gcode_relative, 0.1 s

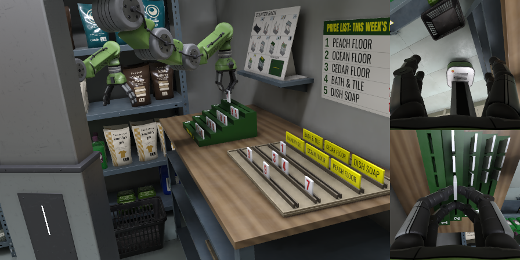R 621 -441 201, -1 0 -100, -43 91 1, 1, tips 19 -7 147, 18 9 146, -18 7 146, -18 -4 146. L 640 102 167, 0 0 -100, 0 -100 0, 126, tips 18 74 147, 18 -74 147, -18 -74 147, -18 74 147. Base. Camera -852 -596 503, 93 20 -31, 18 -98 -9

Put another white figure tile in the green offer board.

T1 G91 G1 X0.5 Y0.2 Z-8.5 A0.0 B0.0 C0.0 S0.0
T2 G91 G1 X-0.4 Y-0.2 Z0.3
